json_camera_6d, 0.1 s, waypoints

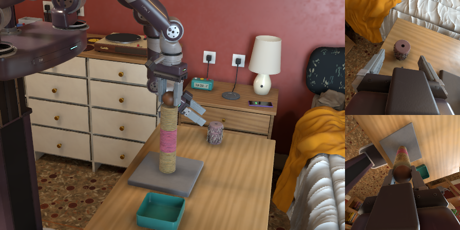R -9 -50 1300, -3 91 42, 85 25 -47, 45. L 114 5 1612, 80 57 20, -6 41 -91, 94. Base. Camera 776, 4 -91 -41
{"right": {"position": [-0.009, -0.050, 1.300], "rotation": [0.530, -0.342, 0.776, 0.847, 0.245, -0.471], "gripper": 0.045}, "left": {"position": [0.114, 0.005, 1.612], "rotation": [0.597, -0.715, -0.365, -0.063, 0.411, -0.909], "gripper": 0.094}, "base": [0.000, 0.000, 0.000]}

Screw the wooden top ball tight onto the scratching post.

{"right": {"position": [-0.008, -0.051, 1.300], "rotation": [0.827, -0.213, 0.520, 0.561, 0.358, -0.746], "gripper": 0.035}, "left": {"position": [0.114, 0.004, 1.613], "rotation": [0.595, -0.710, -0.377, -0.077, 0.416, -0.906], "gripper": 0.094}, "base": [0.000, -0.001, 0.001]}
